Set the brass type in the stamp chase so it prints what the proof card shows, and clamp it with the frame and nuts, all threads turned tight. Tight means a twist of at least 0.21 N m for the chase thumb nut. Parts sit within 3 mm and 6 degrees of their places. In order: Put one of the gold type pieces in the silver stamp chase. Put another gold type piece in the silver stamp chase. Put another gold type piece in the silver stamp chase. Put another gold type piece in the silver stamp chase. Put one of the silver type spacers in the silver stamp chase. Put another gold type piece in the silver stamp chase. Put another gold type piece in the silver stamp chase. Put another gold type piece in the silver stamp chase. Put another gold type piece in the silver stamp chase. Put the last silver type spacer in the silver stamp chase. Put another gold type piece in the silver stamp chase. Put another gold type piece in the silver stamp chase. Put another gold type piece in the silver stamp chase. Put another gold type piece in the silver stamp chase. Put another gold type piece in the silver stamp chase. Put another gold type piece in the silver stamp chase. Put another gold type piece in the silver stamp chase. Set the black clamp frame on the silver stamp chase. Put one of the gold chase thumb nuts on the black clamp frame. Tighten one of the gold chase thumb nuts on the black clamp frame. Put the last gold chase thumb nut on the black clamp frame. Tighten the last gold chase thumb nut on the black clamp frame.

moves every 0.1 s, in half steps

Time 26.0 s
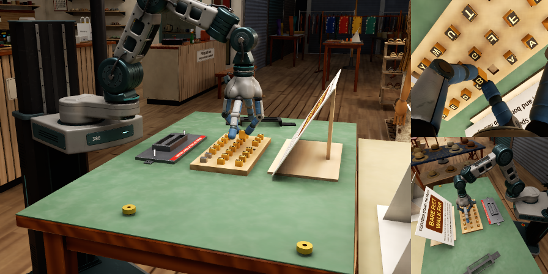C516 R525580561500600500594499467015t500484657i616500644m500517658r384500644e462484580

R394496503
R391498503
R391498503
R391498503
R390496502
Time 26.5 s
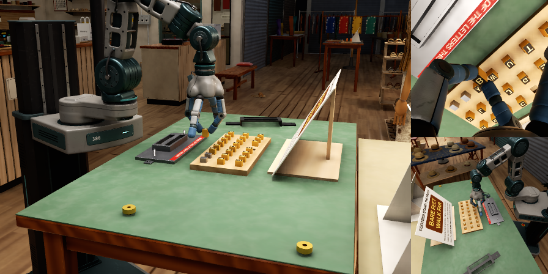C516 R496580562501600500594499467015t500484657i616500645m500517658r384500645e438477584

R391496503
R411498502
R446500502
R472500501
R480500501
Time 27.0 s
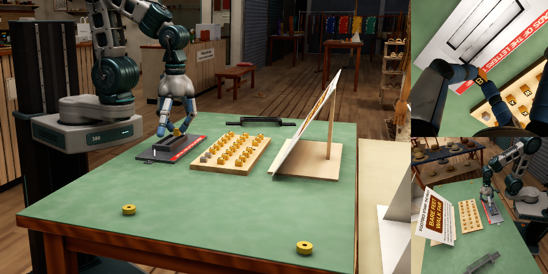C516 R477579563501600500594499467015t500484657i616500645m500517658r384500645e419478588

R480500498
R483498498e469502463
R480502501e456500430
R476512500e467498435
R480520501e485494451
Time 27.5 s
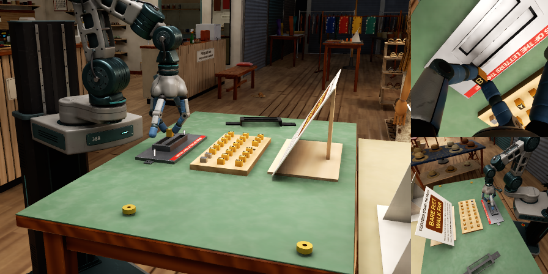C516 R472580563500600500594500467015t500484657i616500645m500517658r384500645e412478579

R492516503e496496469
hold
hold
hold
hold
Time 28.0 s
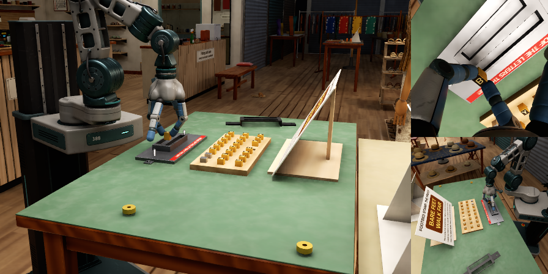C516 R471582563500600500594500467015t500484657i616500645m500517658r384500645e411478575

R500510500500502500500
R501520501500504500500e516496488
R503524503e519496485
R501518499e515498487
R500510497e507500490
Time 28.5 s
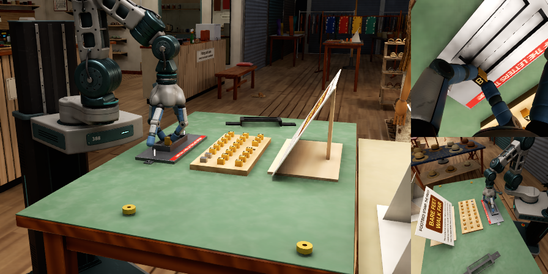C516 R471587563500600500594500465015t500484657i616500645m500517658r384500645e415477573

R498502496e500500492
R498500496
hold
hold
hold
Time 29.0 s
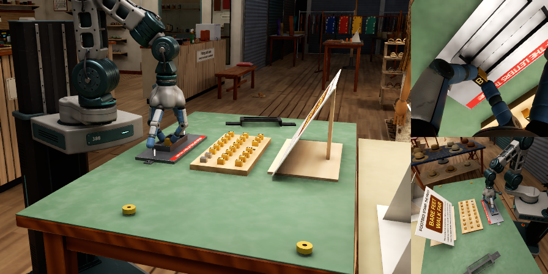C516 R471587563500600500594500465015t500484657i616500645m500517658r384500645e415477571

R499506499
R499512499
R500510500
Rt500501500m500497499
R500500500m500499500
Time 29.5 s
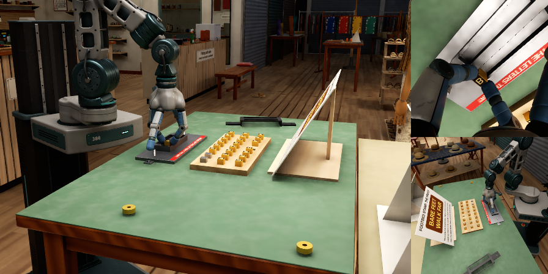C516 R471589563500600500594500465015t500484658i616500645m500518658r384500645e416477571

Rt500499500m500501500
Rt500496500m500503500
hold
Rm500502499
Rt500498500
Rt500498500m500501500
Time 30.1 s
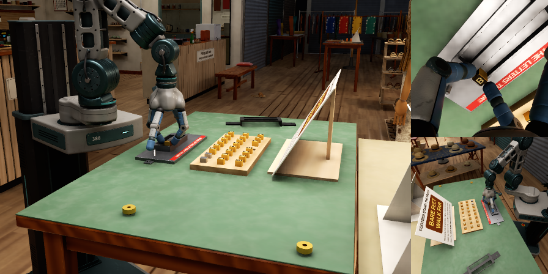C516 R471589563500600500594500465022t500480657i616500645m500521657r384500645e416477571

R500498500t500496500i501500499m500502500r499500499
R501484501t500496500i505500496m500502500r495500496e487500491
R509470502t500498500i506500495r494500495e481500485
R526472505i506500496r494500496e502500489
R549484512i504500497r496500497e534500499
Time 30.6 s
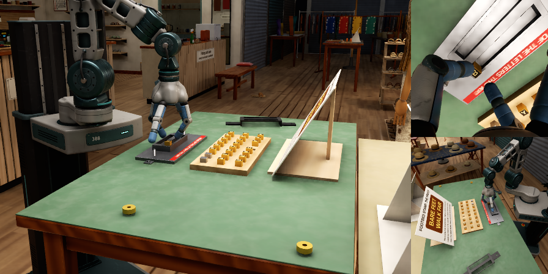C516 R474584563500600500594500465027t500476657i622500640m500523657r378500640e415477569

R574494519i503500498r497500498e565502506
R592498524e584504509
R600500524
R606500527
R609500526
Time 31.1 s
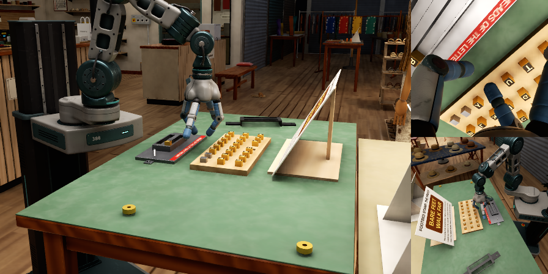C516 R500583570499600500594501465027t500477657i624500638m500523657r376500638e436479572

R606500527500498497500
R606500527
R606498527
R606500527
R603500527
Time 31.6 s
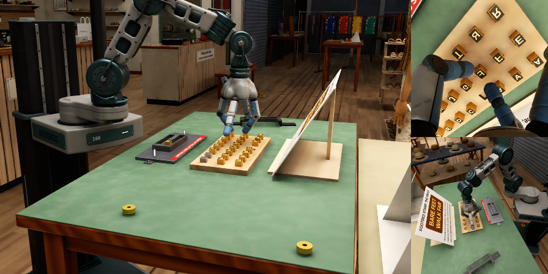C516 R528583576499600500594501466027t500477657i624500638m500523657r376500638e460487577

R590500523
R573504518
R547514511
R526522505
R510516501
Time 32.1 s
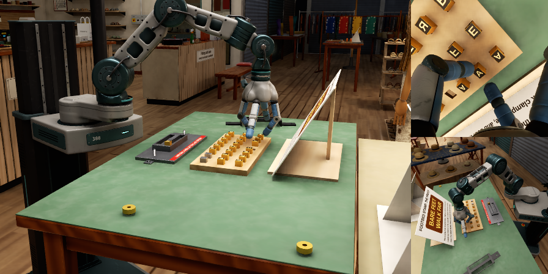C516 R542587580500600500594500466027t500477657i624500638m500523657r376500638e474495581

hold
hold
R499500501500498500500
hold
R500500500
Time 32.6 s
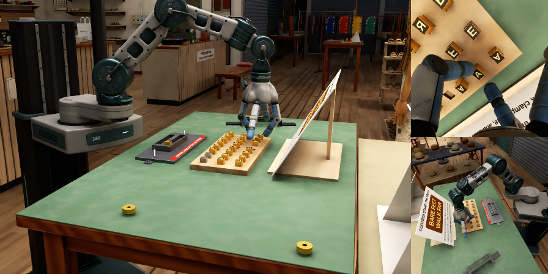C516 R542587580500600500594500467027t500477657i624500638m500523657r376500638e474495581

R499504499t500502499m500497499
R496516499i498500502r502500502
R496524499500498500500i499500500m500498499r501500500
R496524499i498500502m500499499r502500502
R499516499t500503501i501500499m500497501r499500499
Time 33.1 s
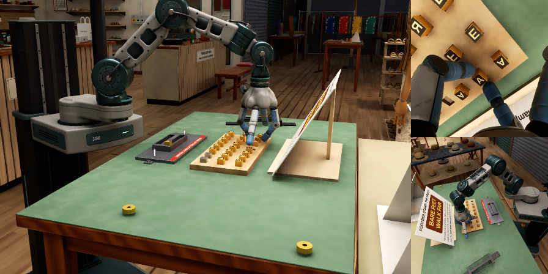C516 R541591580500600500595500468023t500478656i623500639m500520656r377500639e475496581

hold
Rt500503501
R500500500t500504500m500496500
R500500500t500505500m500495500
Rt500505500m500497500
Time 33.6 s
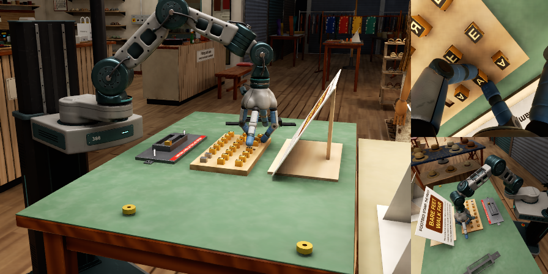C516 R541592580500600500595500468015t500483658i624500639m500517658r376500638e475497581

Rt500502499m500497498
Ri498500502r502500502
R500492500i497500503r503500503
R500474500t500501499
R496456499500496500500
R489448498500486500500
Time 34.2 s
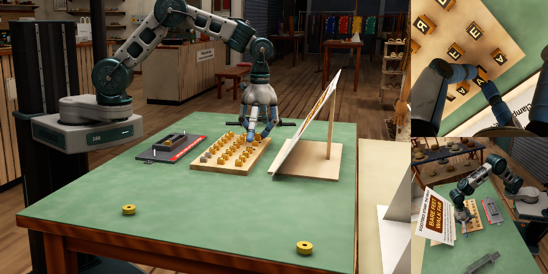C516 R541587580500600500595500469015t500483658i621500641m500517657r379500641e474495581

R473454494500464500500
R453474489500440500500i499500501r501500501
R436490487499418501500
R424496485499402501500
R419496485499394501500
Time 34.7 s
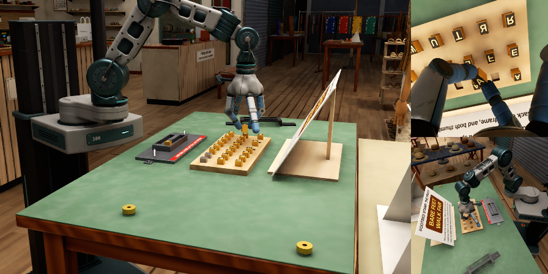C516 R528581577501600500596500528015t500483658i620500642m500517657r380500642e461488577

R417496484501392501500
R417496484501392501500
R419498482499392501500
R417498484499392501500
R417498484499392501500
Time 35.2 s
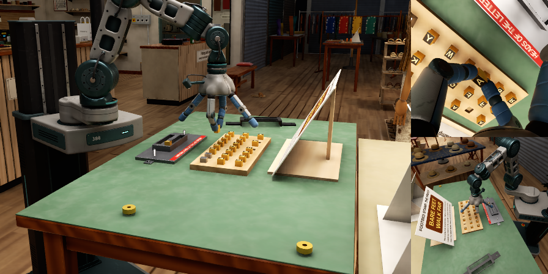C516 R506580573501600500529500596015t500483658i620500642m500517657r380500642e441481572

R419496482499392501500
R417496484500392503500
R419498485500392503500
R419498485499392501500
R424498485500400500500
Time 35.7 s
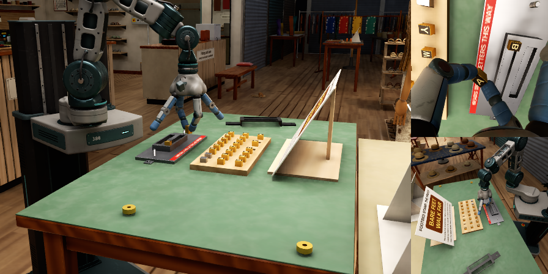C516 R484579569501600500436501577015t500483658i620500642m500517657r380500642e421478567

R431498486500412500500
R450506489499432501500
R469518493500458503500
R486520498500480503500
R496512499
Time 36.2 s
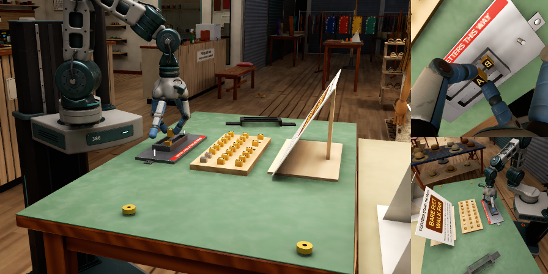C516 R473582567500600500406500533015t500483658i620500642m500517657r380500642e412477566

hold
hold
hold
R499508499
R497518500
R497520500
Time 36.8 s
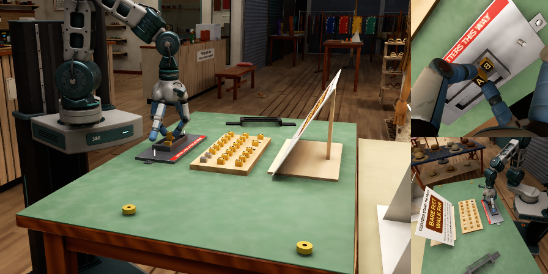C516 R472584566500600500406500533015t500483658i620500642m500517657r380500642e414477566

R500516500
R500514500
R500512500
R500506497
R497502494
